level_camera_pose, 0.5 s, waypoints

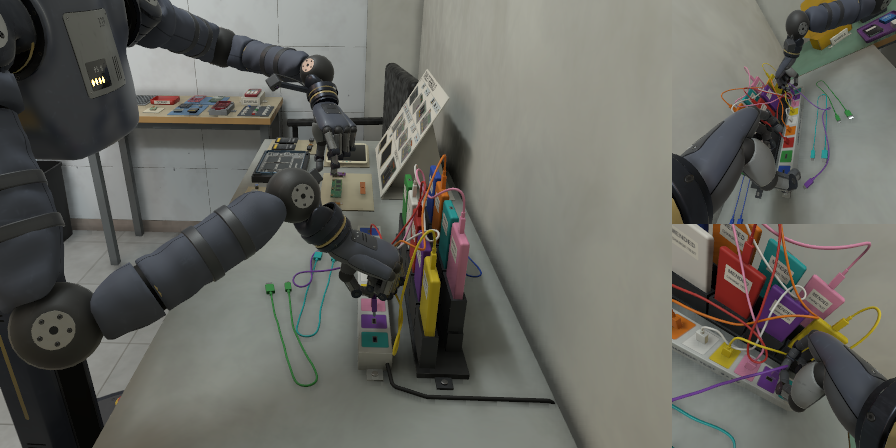R 64 446 658, 8 99 9, 100 -8 -1, 0, tips 17 38 107, 19 52 109, 7 45 63, -10 43 56, -22 42 51. L -17 352 979, -2 97 -24, -38 22 90, 44, tips 15 -6 120, 15 -88 121, 6 -43 74, -10 -40 66, -21 -40 59. Base. Camera 1265, 0 44 90, 100 -1 0
R516611415508599509600492499000t500500500i500500500m500500500r500500500l500500500 L496588495498597476462522590044t500500500i500500500m500500500r500500500l500500500 B500500500

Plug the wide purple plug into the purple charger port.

R516612415508599509600492499000t505524482i506478481r500500499 Lr500501499l499500499
